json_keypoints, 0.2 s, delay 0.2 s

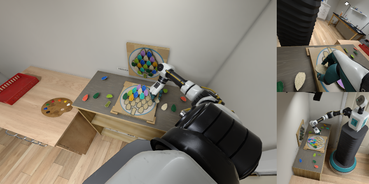R 307 -441 81, -19 3 -98, 15 99 0, 17, tips 15 24 124, 15 68 125, 6 44 68, -10 42 60, -22 40 55. Base. Head -40 52. Camera 48 -55 746, 47 -39 -79, -64 -77 0
{"arm": {"points": [329.8, -443.8, 198.5, 304.0, -458.8, 80.8, 309.6, -422.2, 80.7], "thumb": [15.2, 24.1, 124.3], "index": [15.0, 68.1, 124.8], "middle": [6.0, 44.2, 67.6], "ring": [-9.8, 41.7, 60.0], "little": [-21.6, 40.0, 54.7]}, "base": [0.0, 0.0, 0.000], "head": [-0.699, 0.907]}

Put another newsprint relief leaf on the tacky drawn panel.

{"arm": {"points": [416.0, -363.8, 198.2, 390.6, -360.5, 80.4, 403.1, -342.2, 80.4], "thumb": [15.3, 27.8, 123.8], "index": [15.2, 64.8, 124.2], "middle": [5.9, 43.9, 67.9], "ring": [-9.9, 41.5, 60.1], "little": [-21.5, 40.2, 54.9]}, "base": [0.1, 0.0, 0.000], "head": [-0.698, 0.906]}
